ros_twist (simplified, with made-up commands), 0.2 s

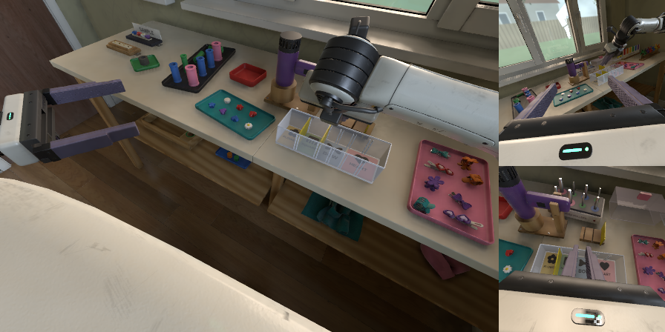R 590 18 112, 71 -8 -70, -11 -99 0, 18. L 339 391 179, 81 -59 -7, -59 -80 -6, 128. Base. Head 25 52. Camera 138 33 423, 56 27 -78, 43 -90 0

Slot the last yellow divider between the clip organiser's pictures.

right_twist: {linear: {x: 0.169, y: -0.140, z: 0.022}, angular: {x: 0.00, y: 0.00, z: -0.08}}
right_gripper: {position: 0.018}
left_twist: {linear: {x: 0.000, y: 0.000, z: 0.000}, angular: {x: 0.00, y: 0.00, z: 0.00}}
left_gripper: {position: 0.128}
cmd_vel: {linear: {x: 0.000, y: 0.000}, angular: {z: 0.00}}
head: {pan: 0.00, tilt: 0.00}
